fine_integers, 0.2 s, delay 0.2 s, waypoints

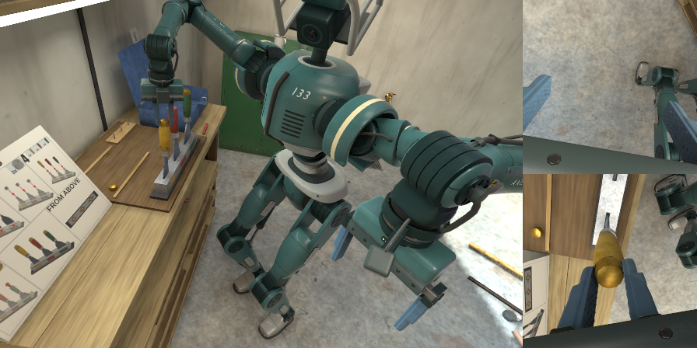R 367 -230 1033, 1 -1 -100, -96 27 -1, 26. L 310 471 1123, 0 0 -100, 0 -100 0, 110. Base. Camera 608 551 1481, -50 -61 -61, -83 55 13
36730,-22972,103327,18954,-25026,209,2582,31009,47076,112271,31412,-10,5,11000,0,0,0

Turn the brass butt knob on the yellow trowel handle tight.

36673,-22954,103336,24564,-19538,75,3582,30994,47084,112272,31408,-16,13,11000,-47,-27,0
